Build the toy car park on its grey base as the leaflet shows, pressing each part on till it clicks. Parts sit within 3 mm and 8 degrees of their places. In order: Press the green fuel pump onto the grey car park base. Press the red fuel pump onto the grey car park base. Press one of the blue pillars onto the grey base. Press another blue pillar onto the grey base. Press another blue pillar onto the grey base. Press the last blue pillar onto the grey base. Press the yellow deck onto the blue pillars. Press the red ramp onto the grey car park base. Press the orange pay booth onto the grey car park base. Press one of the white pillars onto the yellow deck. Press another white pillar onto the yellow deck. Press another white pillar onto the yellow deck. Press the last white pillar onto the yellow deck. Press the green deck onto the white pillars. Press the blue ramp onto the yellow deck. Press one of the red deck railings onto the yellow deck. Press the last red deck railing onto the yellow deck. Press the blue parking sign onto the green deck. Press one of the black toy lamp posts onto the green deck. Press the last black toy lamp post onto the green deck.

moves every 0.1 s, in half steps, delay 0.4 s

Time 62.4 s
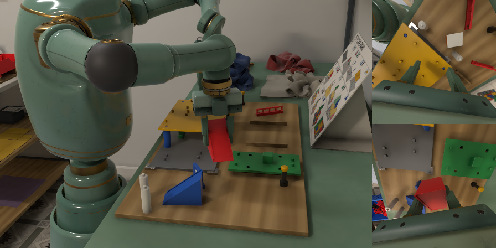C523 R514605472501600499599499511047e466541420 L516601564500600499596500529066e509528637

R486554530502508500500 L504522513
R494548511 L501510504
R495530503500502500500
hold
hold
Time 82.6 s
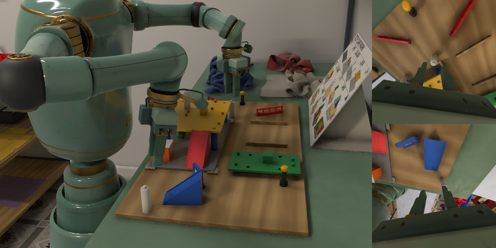C523 R475603446481598495527501404040e430543407 L533608574500600499551499414035e507550643

hold
hold
hold
L498522500
L498542500
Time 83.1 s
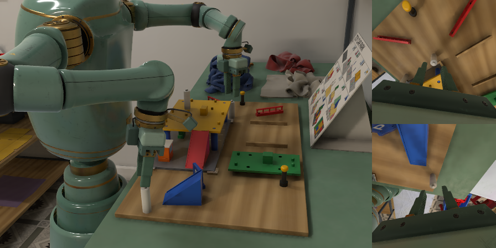C523 R470610439481598495526500404040e418544407 L533608574500600499551499414035e507550643

L498558502
L500562502
L498554502
L498538500
L500522500
L500508500
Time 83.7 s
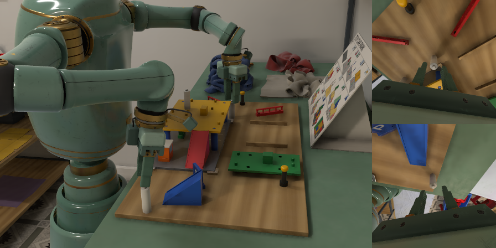C523 R470610439481598495526500404040e418544407 L533615574500600499551499414035e507554643

hold
hold
L500500500500500500465
hold
hold
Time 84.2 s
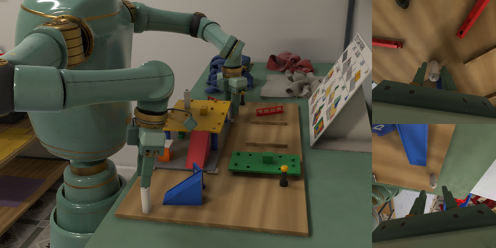C523 R470610439481598495526500404040e418544407 L533624574500600499551499414035e506559642

hold
L498500500
L498482500
L498460500
L498434500
L494418497
L484414489
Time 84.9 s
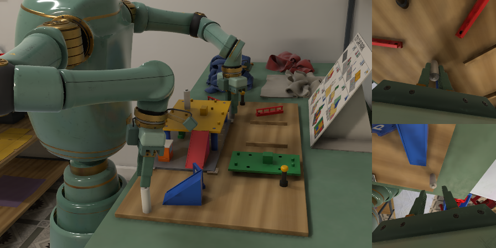C523 R470610439481598495526500404040e418544407 L533623574500600499551499414019e506559642

L473422481502498500500
L458442472502496502500
L447464466500496502500
L449486466
L458502472500498500500
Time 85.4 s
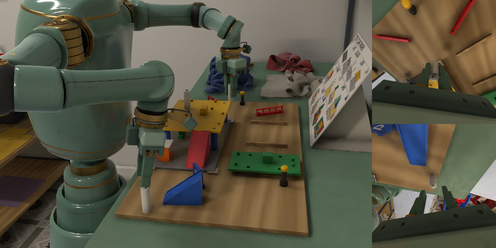C523 R470610439481598495526500404040e418544407 L532608574501600499551499414019e507549643

L473518481
L487526492
L494520497
L498508500
hold
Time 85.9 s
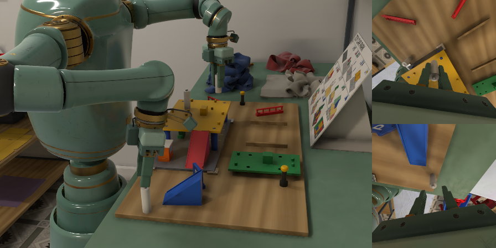C523 R470610439481598495526500404040e418544407 L520597566500600499553499415019e510541638

hold
R498520500 L500508502
R498538500 L500512502500500502500
R498550502 L500516502
R500554502 L500520502
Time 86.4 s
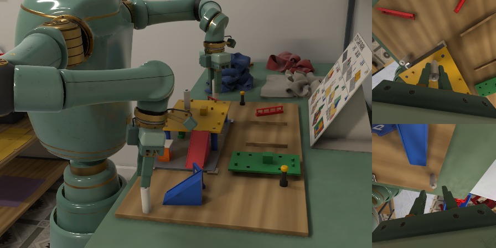C523 R470610439481598495526500404040e418544407 L518600564500600499553499415019e511543637

R500546500 L498526502
R500532500 L498526500
R498518500 L498520500
R500508500
L498512500
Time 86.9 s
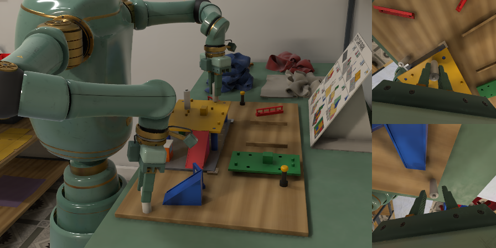C523 R470620439481598494526500404040e421546407 L518604565499600499553500415019e510546637

L498504500
L498502500
hold
hold
R500502500500498500460 L498502500500500500518
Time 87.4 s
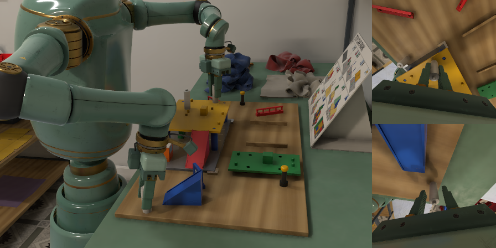C523 R470624439481598494526500404040e422546407 L518605564500600499553499415019e510547637

hold
hold
hold
R500490502 L500488502
R501470504 L500466502
R510456520 L501444506500496500500
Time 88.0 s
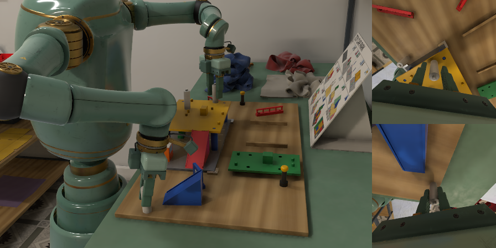C523 R470623439481598494527500404019e422546407 L518605564500600499553499415037e510546637

R526452544 L503426515500490500500
R542456569 L506432532500480500500
R553462589e608490512 L507454550500466500500
R555470600 L508484569500450502500
R554474602 L510510579500438500500
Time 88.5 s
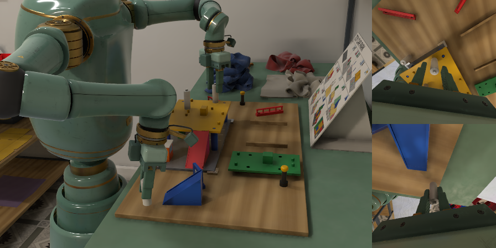C523 R471618440482598494527500404019e422546407 L518598565500600499554499416037e510542638

R554478606 L511528583502434500500
R553478608 L509538583502438500500
R551478609502498498500 L508542569502450500500
R549478609 L504540543500470500500
R547480608 L502530521500486500500
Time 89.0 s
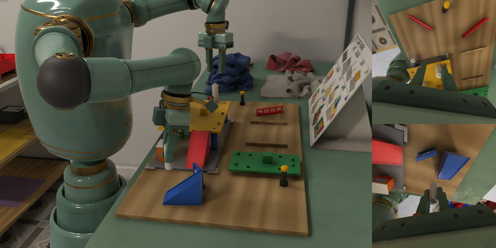C523 R484608463481598494527499404019e449544412 L520589579500600499581499441037e502534651

R545480610 L500514508
R542480612500498500500
R538478613
R536478614
R534478612
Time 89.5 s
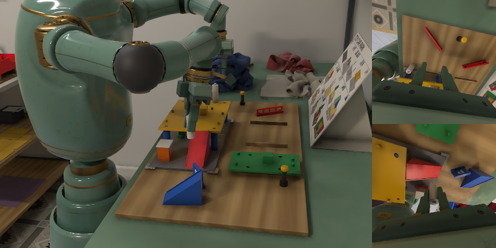C523 R497601492481598494528499404019e478544430 L522598594500600499597499475037e493539661

R534482614
R529488615502498498500
R525500606
R518516587
R512532557
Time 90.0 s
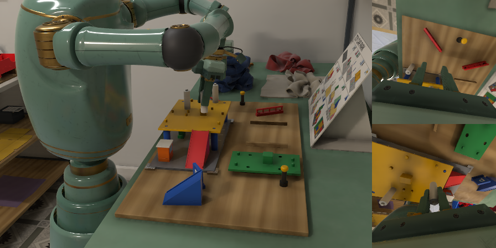C523 R507595522481598493529499404019e495541457 L522598594500600499597499475037e493539661

R507542528
R504536509
R502520502
R500506500
hold
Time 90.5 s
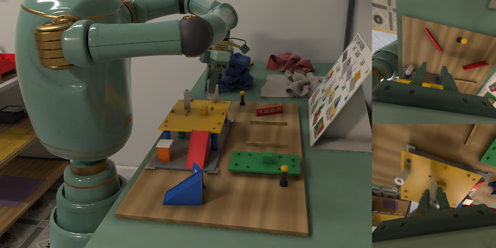C523 R513596547481598493530499405019e500541482 L522598594500600499597499475037e493539661

hold
R500506498
R500512498
R500516498
R500520500
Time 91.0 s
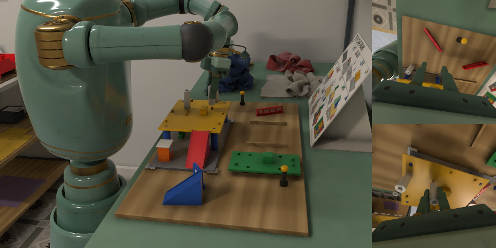C523 R513601548481598494530499405019e500544483 L522598594500600499597499475037e493539661

R500524500
R498528500
R498520500
hold
R498512500
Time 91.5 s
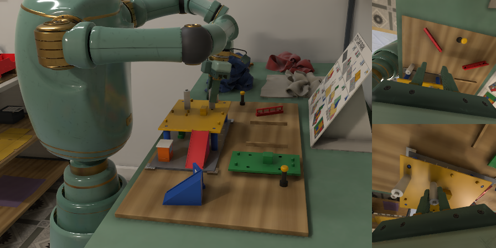C523 R514604548481598493530499405019e500546483 L522598594500600499597499475037e493539662

R498504500e500510500
R498502500
hold
hold
hold
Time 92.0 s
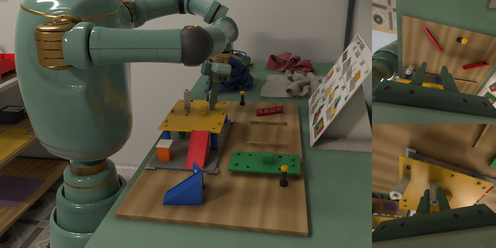C523 R514605548482598494530499405019e500546483 L522598594500600499597499475037e493539661

R498502500500500500527
hold
hold
hold
R500496500 L496504497
R500478500 L487508483
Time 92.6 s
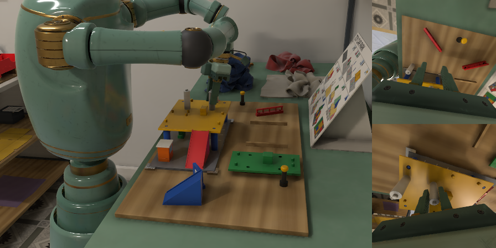C523 R513605548482598494530499405040e500548483 L522598594500600499597499475037e493539662

R501454496 L470512466
R505438487500502500500 L444516453
R511432474500506498500 L420520448
R521448455498510498500 L412522457
R530468436499512496500 L416524468
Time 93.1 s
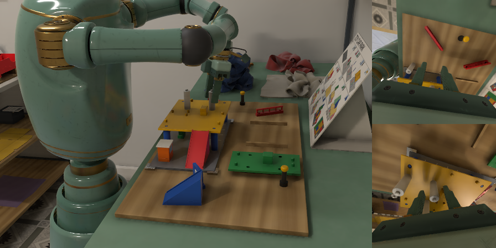C523 R514602548482598493530499405046e500546483 L520599592500600499597499475037e494539661

R542492418499518494500 L439528480
R549510403500522492500 L461528489
R552524398498526489500 L483518495
R552530396498526489500 L494508499
R552532398500526490500
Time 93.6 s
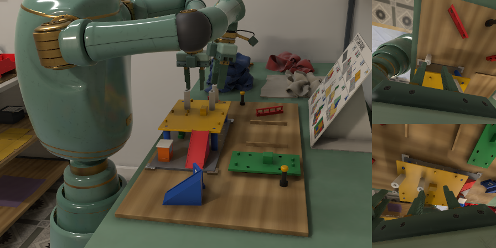C523 R518589539483598494524498403046e499536475 L502604582501600499597499475037e500540654

R554532396500528488500
R552536398500526488500
R551540400500524490500
R545544411501520492500e478534463
R539550422501516494500
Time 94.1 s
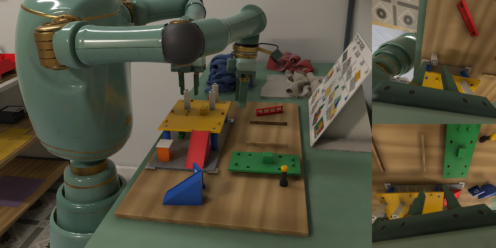C523 R534595509492600498498498400046e494539455 L497608580500600499597499475037e501542652

R526550450499510494500
R513544476499504496500
R503524493
R500508498
hold
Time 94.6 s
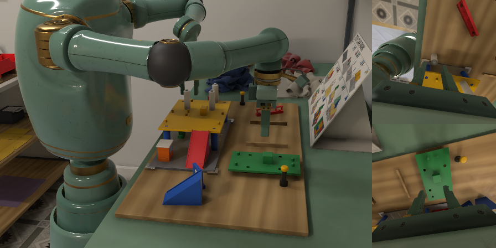C523 R546606485499600500479499402046e488546443 L497608580500600499597499475037e501542652

hold
hold
hold
R500502502
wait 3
L500522502
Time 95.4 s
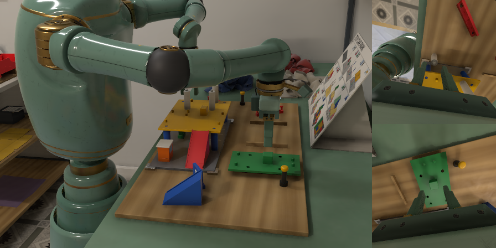C523 R547610483500600499478499402046e488549443 L497608580500600499597499475037e501542652

L500544502
L500558502
L498562500
L498554500
L498540500
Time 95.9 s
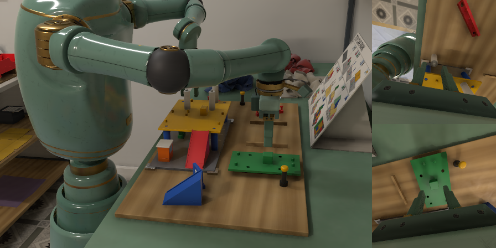C523 R547610484500600499478499402046e488550443 L497611580500600499597499475037e501543652

L500520502
L500508502
hold
hold
L498500500500500500463
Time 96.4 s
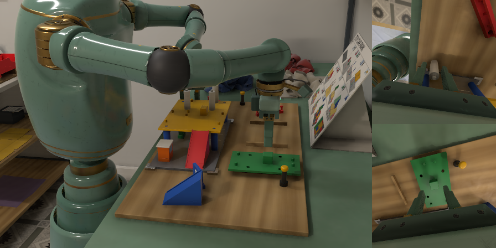C523 R547610484500600499478499402046e488550443 L497624580500600499597500475037e501553652

hold
hold
L500502500
L500498500
L500480500
L500454498
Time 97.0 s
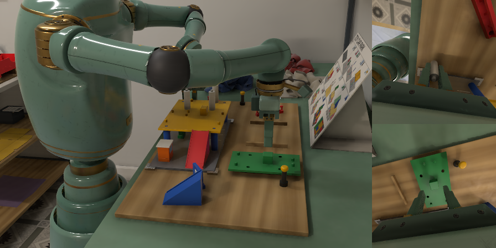C523 R547610484500600499478499402046e488550443 L497624580500600499597500475019e501553652

L503426494
L508406487
L515410476502498500500
L517426463
L508454455500496500500
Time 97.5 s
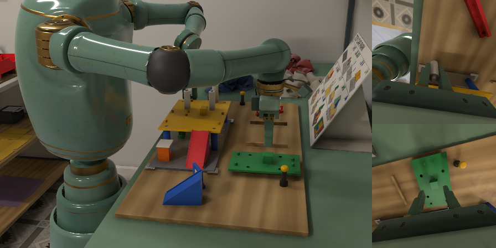C523 R547610484500600499478499402046e488550443 L497617580500600499597499475019e501550652

L494482456
L489508472
R498500502 L492522486
L496520497500498502500
hold
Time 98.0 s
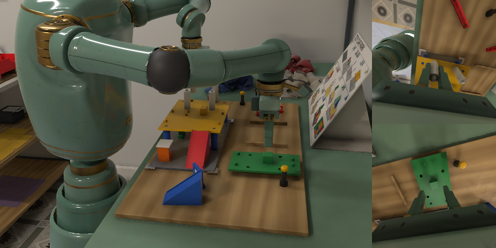C523 R547610484500600499478499402046e488550443 L500598573501600500597499477019e506535645

hold
hold
R498520500 L498506500
R498538498 L498512500498500498500
R498552498502500502500 L498518498
R500554500 L498520500
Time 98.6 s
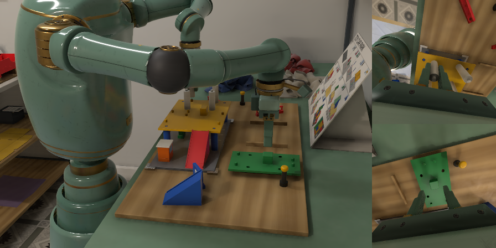C523 R547610484500600499478499402046e488550443 L499601569500600500598500478019e508536641

R500546502 L498524500
R500534502 L498530500
R498518502 L498520500
hold
L498512500
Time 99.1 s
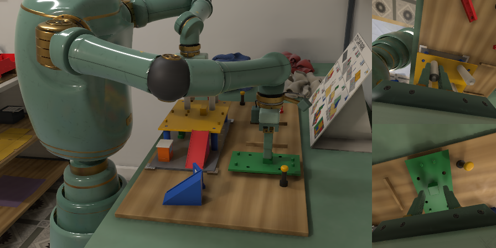C523 R547620483499600500478500402046e488555444 L499603569501600499598499478019e508538641

L498504500
L498502500
R500500500
hold
hold
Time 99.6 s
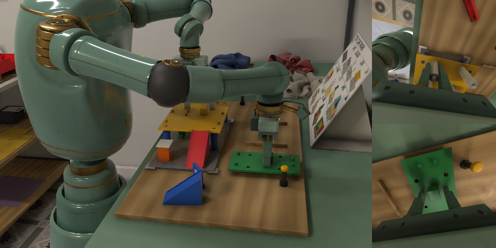C523 R546624484499600500478500402046e487557445 L499605569501600499598499478019e509539641

R498502500500500498460 L498502500500500500513
R498502500500500498460
R500500500500500500466
R500500500
R500498500 L500498500
R498480500 L500478500
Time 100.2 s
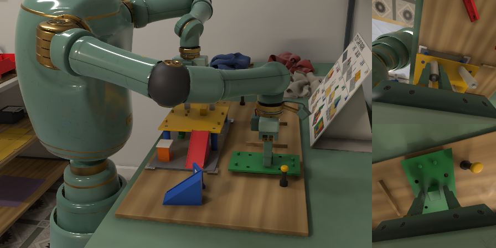C523 R547624484500600500478500402034e487557444 L499605569501600499598499478021e509539641

R498454502 L500454500
R497430506 L508436501500502500500
R494416511 L518432503500508500500
R485416526 L540444505500516500500
R476424542 L559464509500524500500
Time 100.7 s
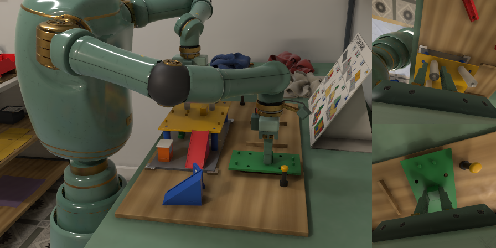C523 R547624483499600500478500402025e487556444 L499605569500600499598499478032e508538641

R468436561 L583488513500534500500
R461446576 L599510516500544500500
R455458589 L607526518500552498500
R451466597 L610536519500558498500
R447472600 L611542517500560498500
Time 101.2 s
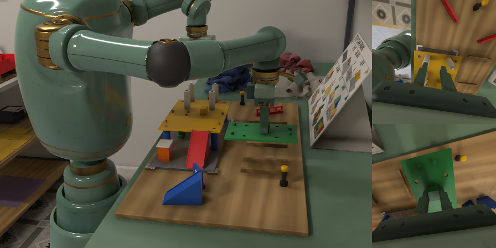C523 R544602489500600500478500402025e488545443 L506588570500600499595499468032e506529644

R447474600 L611542517501558496500
R448474602 L611544517501556496500
R448474602 L609544518501554496500
R447476600e523494575 L599546516501546496500
R447476600e520498579 L585546514501536496500
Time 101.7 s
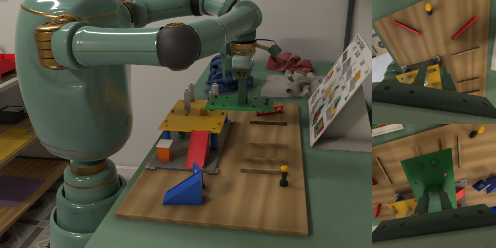C523 R532590512500600500478500402025e493539452 L534594574499600499569500428032e508541643

R447482600 L559542509501524496500
R449490596 L536538505501514496500
R457506579 L516522503
R466522561 L504510499
R481536535
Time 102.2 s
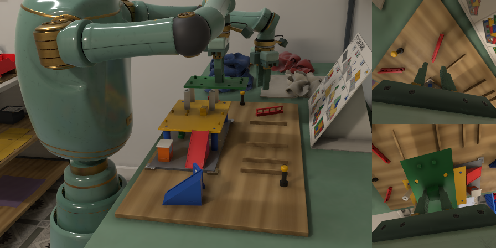C523 R520584536500600499478499402025e499537470 L559604579499600499534500406032e512552632

R493538515
R497526504
hold
hold
hold
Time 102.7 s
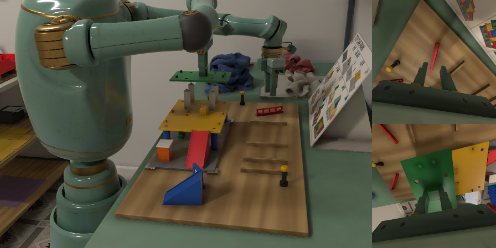C523 R508586558500600500478499402025e500539487 L566610580500600499525499403032e513555629

R500506500
R500514500
R500518500
R500520500
R500526500
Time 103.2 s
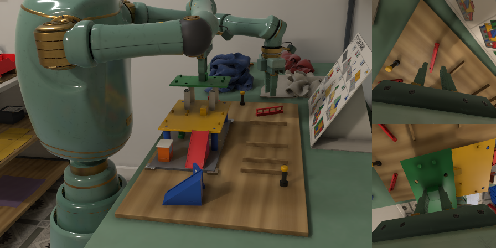C523 R508589558500600500478500402025e500542487 L566610580500600500525499403032e513555629

R498530500
R498524500
R498524500500500500500
R500514500
R500504500
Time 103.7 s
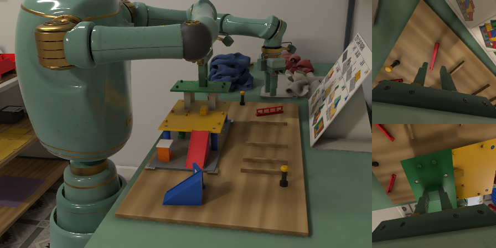C523 R509593558500600500478500402025e500544487 L566610579500600500525500403032e513555629

R498502500
hold
hold
R498502500500500500535
hold
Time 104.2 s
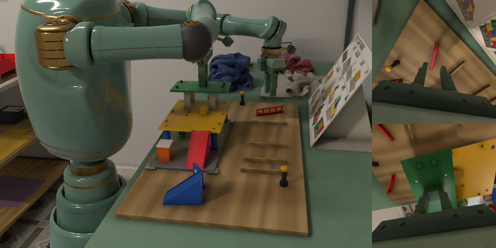C523 R508594558500600500478500402025e500544487 L566610580500600500525500403032e513556629

hold
hold
R500498500
R500480500
R499464494
R495460475
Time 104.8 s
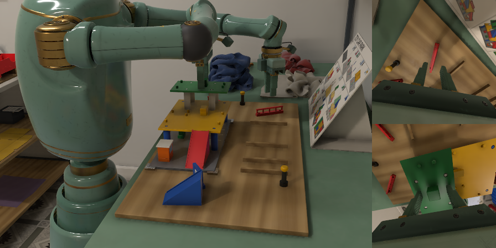C523 R508594558500600500478500402060e500544487 L566610580500600500525499403032e513555629

R493464452
R492478425500498500500
R487494404500496500500e489504408
R486510392e480514399
R486518390498496502500e472514397
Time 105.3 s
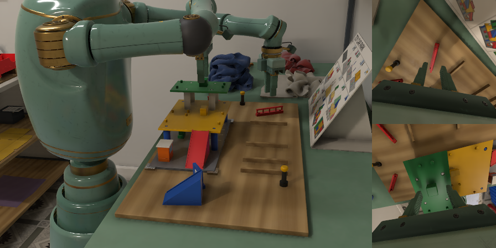C523 R508588557500600500478500402060e500540484 L566610580500600500525499403032e513555629

R486524390498496502500
R484526391498496502500
R484526389498496500500
R486524390498496500500
R486524390498496502500
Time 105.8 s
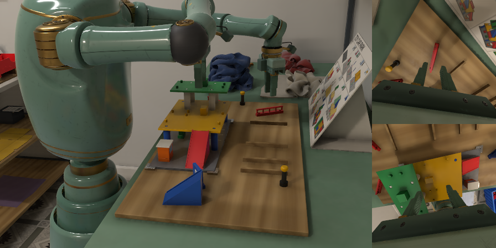C523 R505586532500600500481501402060e496541460 L566610579500600500525499403032e512555629

R486526390498494502500
R486526390
R484526389500496502500
R484524391500496502500
R486524392498496500500
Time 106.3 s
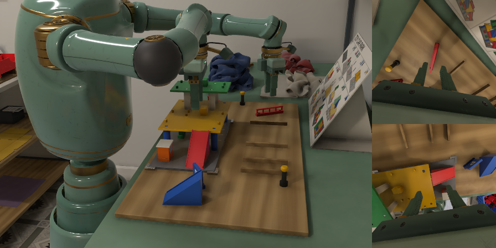C523 R502592503500600500484500401060e481543434 L566610580500600500525499403032e512555629

R486526392498496500500
R485530393498496500500
R487534404
R491538419498498500500
R494538446
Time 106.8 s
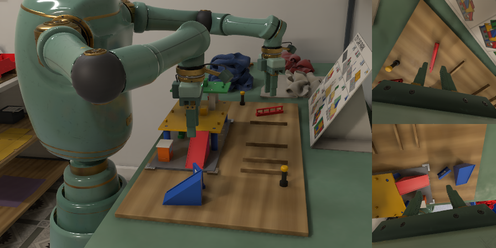C523 R499597476499600500488500401060e456544415 L566610579500600500525499403032e512555629

R495534471
R498520489
R500508498
hold
hold
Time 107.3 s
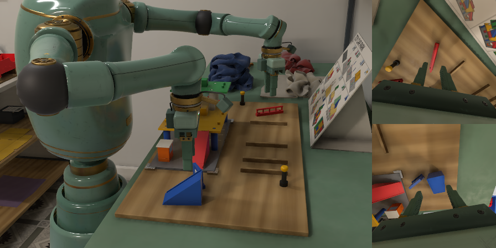C523 R496606451500600500491500400060e438546408 L566610579500600500525499403032e512555629

R498518502
R498536502502500500500
R498548500
R500552500
R500544500
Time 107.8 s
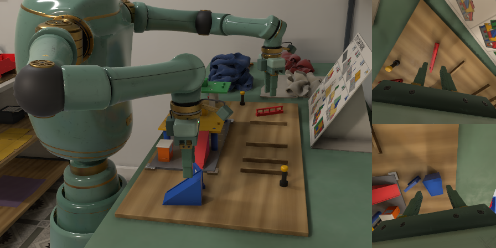C523 R496609449500600499491499400060e437546408 L566610580500600500525500403032e512555629

R500532502
R498518502
hold
hold
hold
